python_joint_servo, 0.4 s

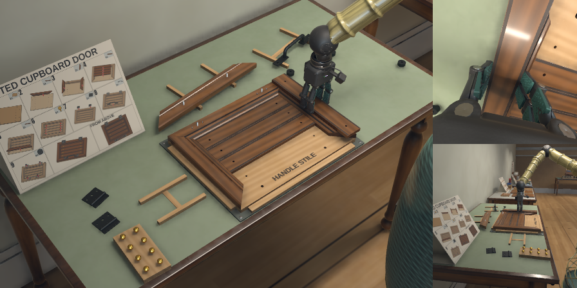R joints 136 47 16 115 -72 -47 54, 641 -388 54, -1 0 -100, 23 97 0, 56. Torso joints 608. Base. Camera -39 1002 1361, 43 -56 -70, -79 -62 1
arm.servo_j([2.372, 0.815, 0.274, 2.002, -1.249, -0.818, 0.940])
arm.gripper.move(0.056)
torso.move(0.608)
base.move(0.000, 0.000, 0.000)

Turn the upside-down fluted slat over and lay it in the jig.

arm.servo_j([2.423, 0.814, 0.298, 2.036, -1.238, -0.861, 0.851])
arm.gripper.move(0.044)
torso.move(0.606)
